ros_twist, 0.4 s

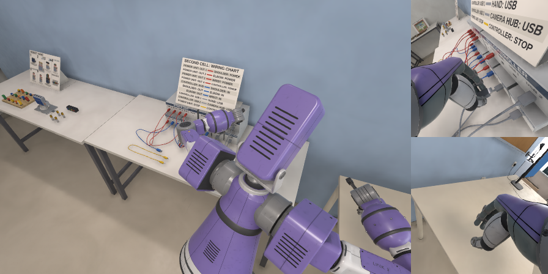R 467 -307 192, 7 6 -100, 78 -62 2, 25, tips 15 27 124, 24 67 125, 7 66 125, -10 41 66. L 453 499 140, 13 5 -99, 30 -96 -1, 12, tips 15 -34 124, 24 -61 125, 6 -61 125, -10 -43 56. Base. Camera -331 -218 1113, 48 54 -69, 72 -69 -3

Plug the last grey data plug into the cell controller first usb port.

right_twist: {linear: {x: 0.000, y: 0.000, z: 0.000}, angular: {x: 0.00, y: 0.00, z: 0.00}}
right_gripper: {position: 0.026}
right_thumb: {thumb_x: 0.000, thumb_y: 0.000, thumb_z: 0.000}
right_index: {index_x: 0.000, index_y: 0.000, index_z: 0.000}
right_middle: {middle_x: 0.000, middle_y: 0.000, middle_z: 0.000}
right_ring: {ring_x: 0.000, ring_y: 0.000, ring_z: 0.000}
left_twist: {linear: {x: 0.000, y: 0.022, z: -0.029}, angular: {x: -0.01, y: 0.06, z: 0.09}}
left_gripper: {position: 0.000}
left_thumb: {thumb_x: 0.000, thumb_y: 0.000, thumb_z: 0.000}
left_index: {index_x: 0.000, index_y: 0.000, index_z: 0.000}
left_middle: {middle_x: 0.000, middle_y: 0.000, middle_z: 0.000}
left_ring: {ring_x: 0.000, ring_y: 0.000, ring_z: 0.000}
cmd_vel: {linear: {x: 0.000, y: 0.000}, angular: {z: 0.000}}
